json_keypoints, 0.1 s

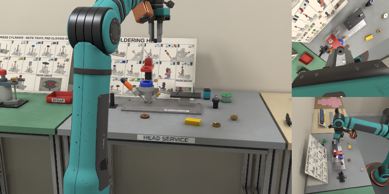R 679 128 294, 0 -1 -100, -9 -100 1, 25. Camera -568 -568 468, 82 49 -28, 51 -86 0
{"arm": {"points": [679.1, 129.9, 414.0, 681.1, 150.4, 293.6, 677.1, 105.8, 294.3]}}

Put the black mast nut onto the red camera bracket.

{"arm": {"points": [694.2, 170.0, 387.4, 695.0, 179.4, 267.3, 694.8, 159.4, 267.4]}}
